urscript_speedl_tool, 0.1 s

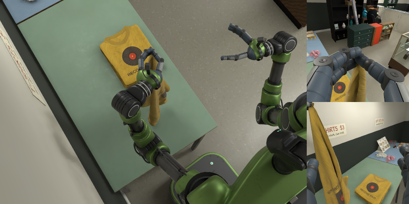R 297 1246 642, -96 -2 28, 28 1 96, 126, tips 0 -75 146, 12 74 147, -12 74 147. L -20 1109 532, 6 21 97, 100 2 -6, 0, tips 0 4 145, 12 -3 146, -12 -7 147. Base. Camera 2715, -1 96 29, 100 1 0

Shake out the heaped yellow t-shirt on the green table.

speedl(in_tool([-0.085, 0.002, 0.068, 0.09, 0.04, 0.05]), a=5) # right
rq_move(0) # right
set_thumb([0.000, 0.000, 0.000]) # right
set_index([0.000, 0.000, 0.000]) # right
set_middle([0.000, 0.000, 0.000]) # right
speedl(in_tool([-0.014, 0.016, -0.012, -0.43, 0.02, 0.09]), a=5) # left
rq_move(254) # left
set_thumb([0.000, 0.000, 0.000]) # left
set_index([0.000, 0.000, 0.000]) # left
set_middle([0.000, 0.000, 0.000]) # left
set_base([0.000, 0.000, 0.00])
